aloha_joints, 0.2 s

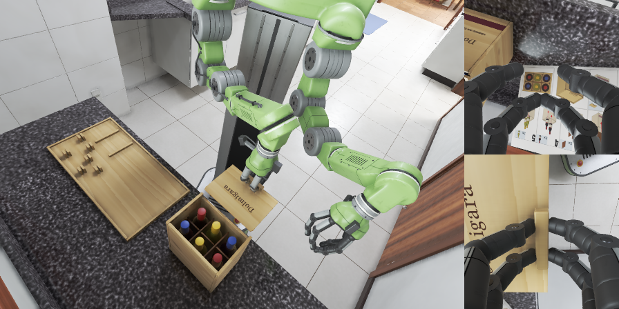R joints -42 11 85 21 108 161 -9, 444 125 249, 0 0 -100, -93 36 0, 7, tips 18 -11 146, 18 12 146, -18 12 146, -18 -11 146. L joints 29 4 68 57 145 152 3, 561 337 254, 36 -30 -88, 21 95 -24, 33, tips 18 23 147, 18 -26 147, -18 -5 147, -18 4 146. Torso joints 841. Base. Camera 890 113 874, -63 -11 -77, -34 93 15
[0.503, 0.064, 1.188, 0.988, 2.530, 2.660, 0.053, 0.27, 0.018, 0.023, 0.147, 0.018, -0.026, 0.147, -0.018, -0.005, 0.147, -0.018, 0.004, 0.146, -0.727, 0.197, 1.484, 0.370, 1.884, 2.816, -0.156, 0.06, 0.018, -0.011, 0.146, 0.018, 0.012, 0.146, -0.018, 0.012, 0.146, -0.018, -0.011, 0.146, 0.841, 0.000, 0.000, 0.000]

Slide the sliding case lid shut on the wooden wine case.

[0.501, 0.066, 1.192, 0.985, 2.526, 2.664, 0.053, 0.27, 0.018, 0.024, 0.147, 0.018, -0.026, 0.147, -0.018, 0.029, 0.123, -0.018, -0.029, 0.123, -0.741, 0.167, 1.481, 0.367, 2.000, 2.695, -0.030, 0.00, 0.018, 0.012, 0.133, 0.019, -0.020, 0.126, -0.018, -0.021, 0.126, -0.017, 0.020, 0.126, 0.840, 0.000, 0.000, 0.000]
